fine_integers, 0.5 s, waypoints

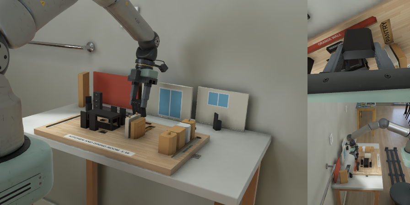R 637 49 87, -27 -1 -96, -33 -94 10, 53. Base. Camera -236 -490 360, 85 46 -25, 49 -87 5
63722,4902,8715,30082,-5276,-4131,5293,0,0,0

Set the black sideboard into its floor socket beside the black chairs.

61392,11385,7428,30931,-46,-5395,4187,-2,-4,0
